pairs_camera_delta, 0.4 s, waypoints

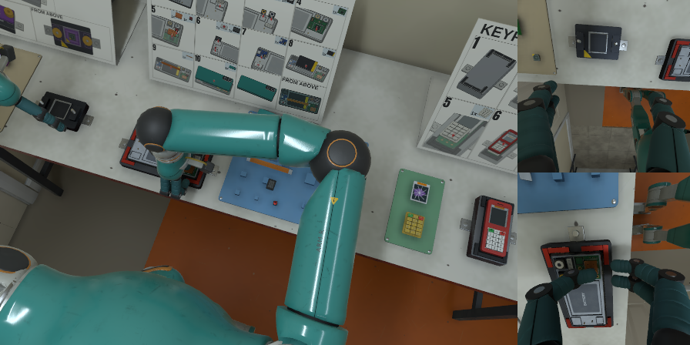R -159 5 964, 3 33 94, -30 90 -30, 17, tips 0 -18 130, 12 17 131, -12 17 131. L -464 -111 895, 2 32 95, 96 26 -11, 126, tips 0 75 145, 12 -74 147, -12 -74 147. Base. Camera 1794, -1 -33 -94

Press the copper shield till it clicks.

R: position x=+0 y=+2 z=+6 rotation rx=+0.0 ry=-0.5 rz=+0.1 grip=+1 thumb thumb_x=+0 thumb_y=+0 thumb_z=+0 index index_x=+0 index_y=+0 index_z=+0 middle middle_x=+0 middle_y=+0 middle_z=+0 | L: position x=+0 y=+0 z=+0 | base forward=+0 left=+0 turn_left=+0.0
